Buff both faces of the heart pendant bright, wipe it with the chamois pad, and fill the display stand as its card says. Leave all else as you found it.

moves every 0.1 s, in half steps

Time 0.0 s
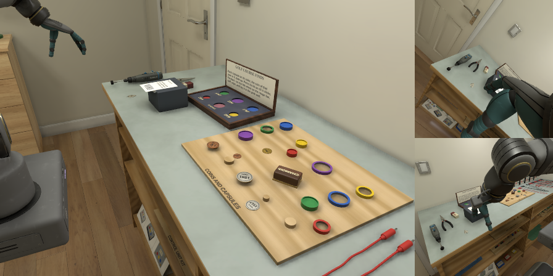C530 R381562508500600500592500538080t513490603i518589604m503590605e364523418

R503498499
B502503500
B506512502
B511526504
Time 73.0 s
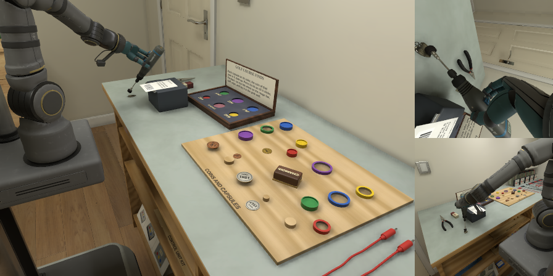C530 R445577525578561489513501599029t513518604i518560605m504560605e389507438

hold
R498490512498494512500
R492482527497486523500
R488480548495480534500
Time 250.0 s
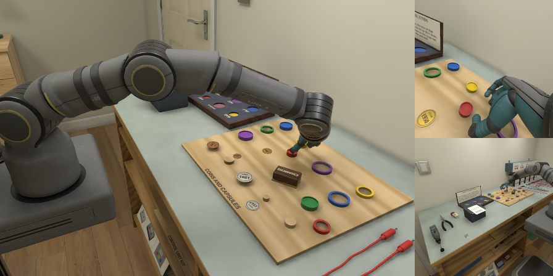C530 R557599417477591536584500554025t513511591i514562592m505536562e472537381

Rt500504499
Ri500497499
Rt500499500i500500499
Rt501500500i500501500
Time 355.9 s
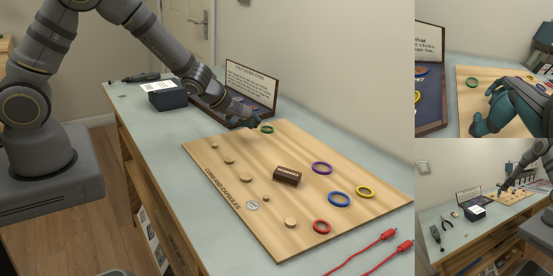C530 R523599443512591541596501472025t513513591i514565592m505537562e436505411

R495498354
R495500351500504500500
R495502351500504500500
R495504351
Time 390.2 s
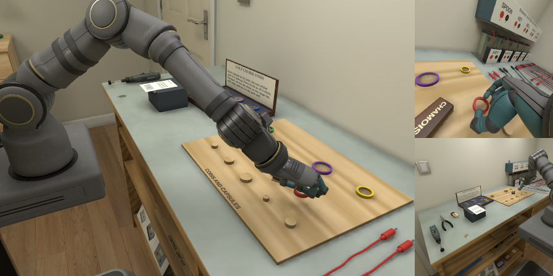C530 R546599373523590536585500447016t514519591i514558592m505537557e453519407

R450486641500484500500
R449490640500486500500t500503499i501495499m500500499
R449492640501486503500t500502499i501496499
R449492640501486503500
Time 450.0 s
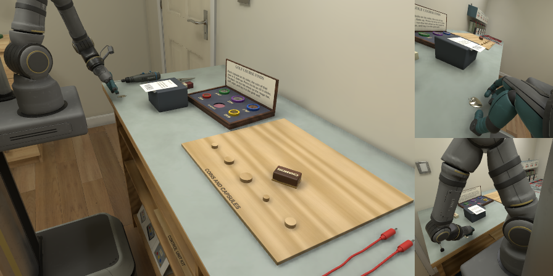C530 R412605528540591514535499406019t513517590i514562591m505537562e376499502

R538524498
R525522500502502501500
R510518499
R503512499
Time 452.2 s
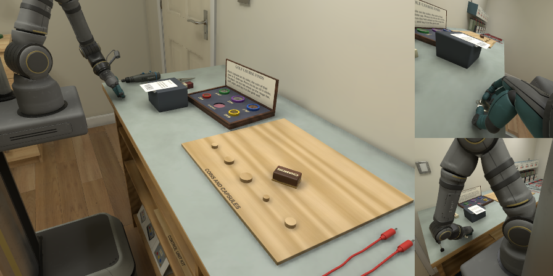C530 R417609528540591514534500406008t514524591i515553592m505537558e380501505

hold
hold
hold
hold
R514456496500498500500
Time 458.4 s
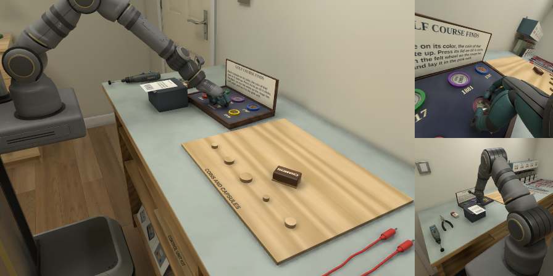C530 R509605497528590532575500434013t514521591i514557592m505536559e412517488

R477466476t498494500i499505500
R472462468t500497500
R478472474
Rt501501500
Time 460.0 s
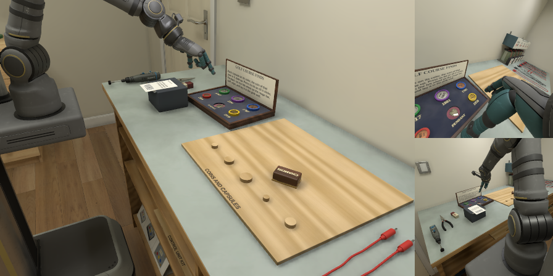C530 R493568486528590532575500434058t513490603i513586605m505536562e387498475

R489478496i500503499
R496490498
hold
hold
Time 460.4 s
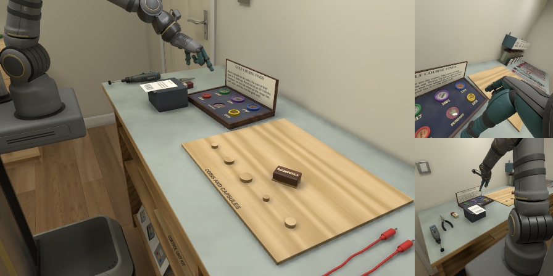C530 R492566486528590532575500434059t513490603i513588604m505536562e385497475

hold
hold
hold
hold
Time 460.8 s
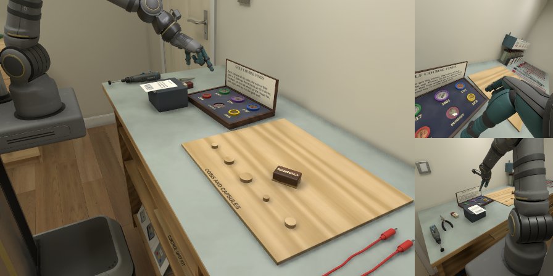C530 R492566486528590532575500434060t513490603i513588604m505536562e385497475

hold
hold
hold
hold
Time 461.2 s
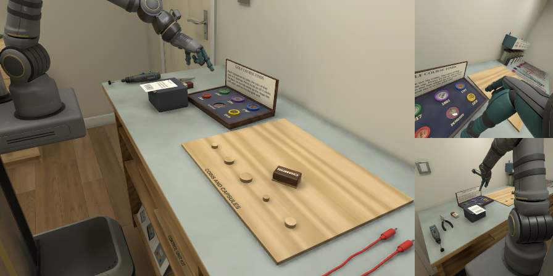C530 R492566486528590532575500434060t513490603i513588604m505536562e385497475

done
